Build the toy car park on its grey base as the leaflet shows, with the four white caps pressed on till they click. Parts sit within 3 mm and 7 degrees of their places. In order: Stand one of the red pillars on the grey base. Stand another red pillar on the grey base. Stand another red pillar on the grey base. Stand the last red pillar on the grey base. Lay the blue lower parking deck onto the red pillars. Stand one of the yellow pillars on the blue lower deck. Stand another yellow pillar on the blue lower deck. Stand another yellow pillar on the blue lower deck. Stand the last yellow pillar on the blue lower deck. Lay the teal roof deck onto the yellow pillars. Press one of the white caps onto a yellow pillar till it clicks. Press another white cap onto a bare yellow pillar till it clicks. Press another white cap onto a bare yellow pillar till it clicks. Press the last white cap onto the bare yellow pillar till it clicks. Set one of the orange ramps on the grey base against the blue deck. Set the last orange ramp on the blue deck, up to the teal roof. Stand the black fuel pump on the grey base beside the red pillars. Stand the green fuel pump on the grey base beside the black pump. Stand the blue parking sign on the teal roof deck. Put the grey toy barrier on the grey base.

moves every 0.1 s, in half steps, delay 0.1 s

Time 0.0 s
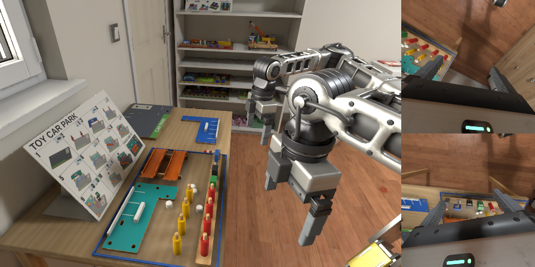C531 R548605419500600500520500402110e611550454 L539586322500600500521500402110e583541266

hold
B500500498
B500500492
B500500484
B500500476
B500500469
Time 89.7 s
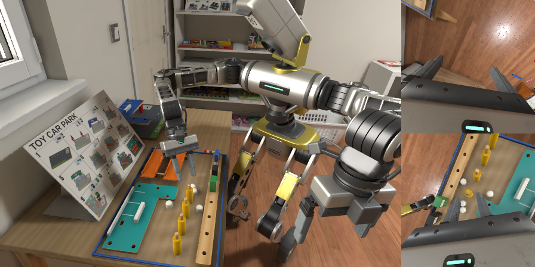C531 R493632391523587456412500453037e465584486 L561599320499600500599501512110e621560357

R511502483
hold
hold
hold
R499508502
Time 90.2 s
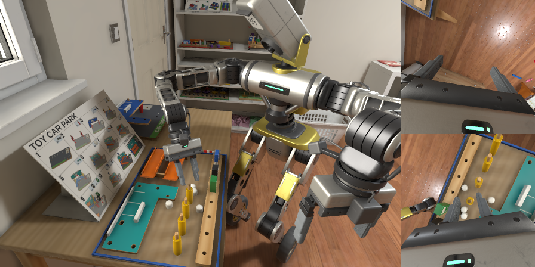C531 R494632389523587456411499454037e465584484 L561599320499600500599501512110e621560357

R499520502
R499534502e501506498
R500542500
R500546500
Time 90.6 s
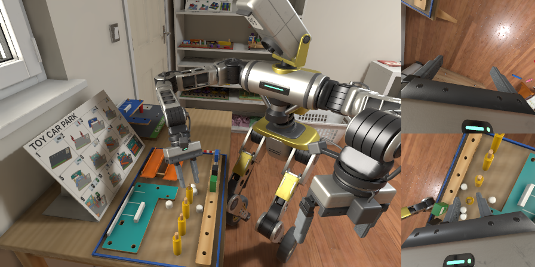C531 R494637390523587456411500454037e465586484 L561599320499600500599501512110e621560357

R500546500
R500536500
R500522500
R500510500
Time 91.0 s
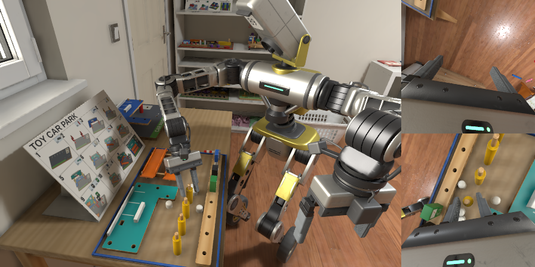C531 R494646390523587456411500454037e466590484 L561599320499600500599501512110e621560357

R500504500
hold
R500500500501500498463
hold
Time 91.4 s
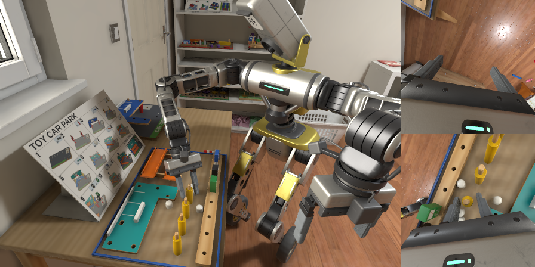C531 R494647390523587456411500454034e466590484 L561599320499600500599501512110e621560357

hold
hold
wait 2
R498486504
R496472509
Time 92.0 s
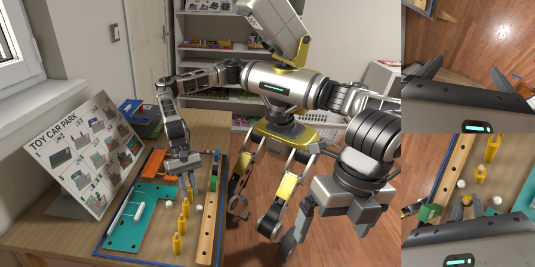C531 R494646390523587456411500453020e466590484 L561599320499600500599501512110e621560357

R486462524500502500500
R475462541500504500500
R462464564500508500500
R449466584501512498500
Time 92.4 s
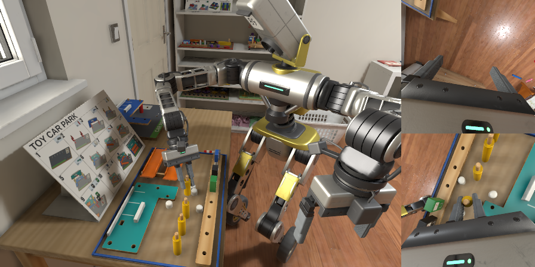C531 R490639396522587455410500455020e463586494 L561599320499600500599501512110e621560357

R440468598501520498500
R437472605500526500500
R435476608500530500500
R432478609500530500500
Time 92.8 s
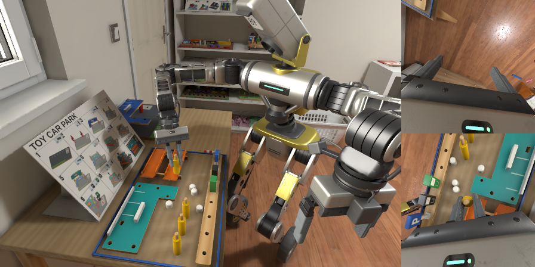C531 R476631420513586452404500473020e464582519 L561599320499600500599501512110e621560357

R431482611503532499500
R431484611503532499500
R431484611500532500500
R431484611500532500500
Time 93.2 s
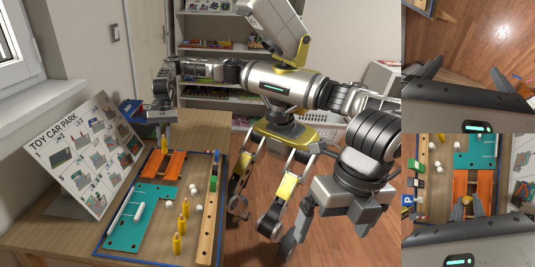C531 R462627445502587450400501497020e473579543 L561599320499600500599501512110e621560357

R431484611500532500500
R433486612500532500500
R433486612500530500500e563490567
R430484613502530501500e557496555
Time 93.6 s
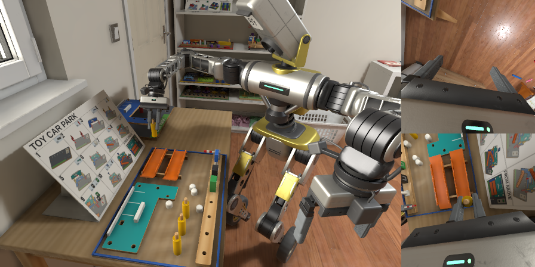C531 R448624469490586450402501520020e487575560 L561599320499600500599501512110e621560357

R430484613502532501500e556496546 L500500500
R431486611500532500500e550496538
R432488614500532500500e545500531
R432486614500532500500
